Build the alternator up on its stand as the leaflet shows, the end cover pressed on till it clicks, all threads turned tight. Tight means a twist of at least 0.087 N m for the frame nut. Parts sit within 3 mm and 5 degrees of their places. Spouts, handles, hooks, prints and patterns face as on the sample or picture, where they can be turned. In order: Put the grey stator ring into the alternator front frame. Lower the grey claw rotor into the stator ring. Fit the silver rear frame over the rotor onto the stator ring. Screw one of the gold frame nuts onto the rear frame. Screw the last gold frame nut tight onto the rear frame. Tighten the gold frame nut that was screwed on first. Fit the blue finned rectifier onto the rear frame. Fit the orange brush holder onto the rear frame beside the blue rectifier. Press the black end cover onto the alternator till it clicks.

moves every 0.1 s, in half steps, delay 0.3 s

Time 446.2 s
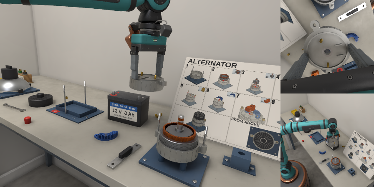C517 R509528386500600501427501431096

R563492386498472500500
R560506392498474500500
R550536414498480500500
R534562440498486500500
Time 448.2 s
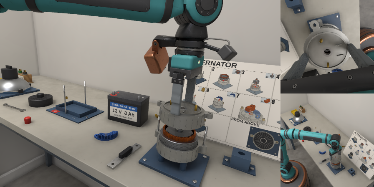C517 R528539354500600500448500414096

R496522499
R498520502
R498520502
R498528502
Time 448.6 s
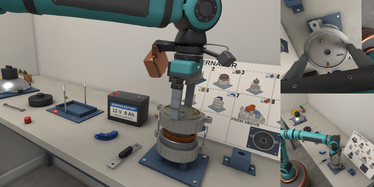C517 R528543354500600501448501414096

R498534500
R498536500
R496536499
R496534499
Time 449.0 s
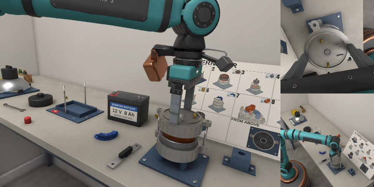C517 R528546354501600501448501414096

R496534499
R498534500
R498532500
R498526502
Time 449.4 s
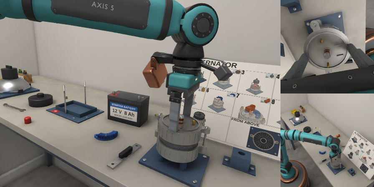C517 R528551354501600501448501414096

hold
hold
R498510502502500500500
R498498500
